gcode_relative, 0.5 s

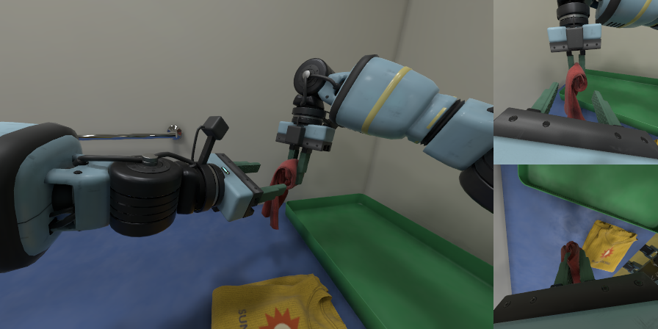R 625 -174 219, -8 17 -98, -82 -56 -3, 13. L 576 -95 242, 55 -81 -18, -81 -48 -32, 64. Base. Head -8 18. Camera 266 -13 374, 94 -13 -31, -14 -99 0

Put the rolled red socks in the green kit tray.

T1 G91 G1 X0.3 Y0.6 Z1.4 A1.2 B0.8 C1.6 S9.0
T2 G91 G1 X0.1 Y-3.6 Z3.3 A-7.6 B14.1 C3.8 S68.1
